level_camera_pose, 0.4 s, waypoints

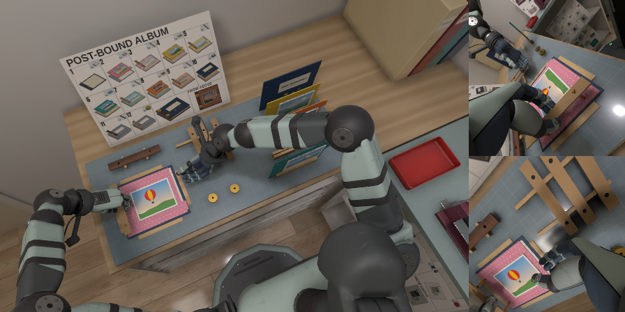R -140 869 289, -86 35 -38, 32 94 15, 17, tips 13 25 105, 18 55 106, 3 54 105, -10 54 102. L -314 892 192, 0 100 0, -91 0 -41, 16, tips 12 -25 104, 20 -54 106, 5 -54 105, -9 -36 48. Base. Camera 952, 1 93 37, 100 -1 0
R465717322414535462532594515017t500500500i500500500m500500500r500500500 L421723298500600500409500459016t500500500i500500500m500500500r500500500 B500500500

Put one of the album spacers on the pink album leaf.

L421725298500600500409500459002t500493498i500504498m500503499
